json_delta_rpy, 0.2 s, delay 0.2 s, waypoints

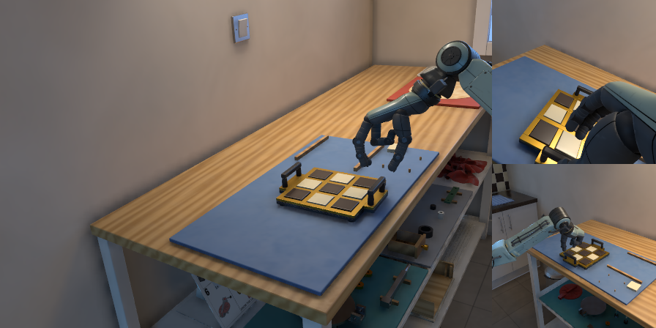R 479 -50 125, 1 30 -95, 100 7 3, 41, tips 20 27 148, 31 88 150, 10 86 149, -13 48 77. Camera 101 884 559, 58 -71 -39, -79 -60 -9

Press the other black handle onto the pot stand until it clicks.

{"arm": {"position": {"x": -16.4, "y": 1.4, "z": 38.2}, "rotation": {"roll": -0.4, "pitch": 0.0, "yaw": 0.1}, "grip": 0.51, "thumb": {"thumb_x": -1.0, "thumb_y": -10.0, "thumb_z": 0.0}, "index": {"index_x": 0.0, "index_y": 10.0, "index_z": 0.0}, "middle": {"middle_x": -1.0, "middle_y": 10.0, "middle_z": 0.0}, "ring": {"ring_x": 0.0, "ring_y": 0.4, "ring_z": 1.6}}}
